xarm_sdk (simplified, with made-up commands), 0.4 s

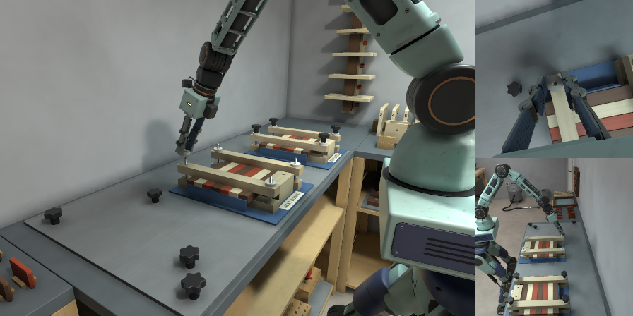R 635 -131 148, 42 -6 -91, -15 -99 -1, 28. Base. Camera 147 590 401, 38 -87 -32, -92 -40 0
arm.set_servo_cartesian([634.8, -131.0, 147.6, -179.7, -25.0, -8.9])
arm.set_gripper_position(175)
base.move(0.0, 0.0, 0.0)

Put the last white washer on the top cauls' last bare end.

arm.set_servo_cartesian([635.5, -131.0, 143.6, -180.2, -25.1, -8.6])
arm.set_gripper_position(0)
base.move(0.0, -0.1, 0.0)
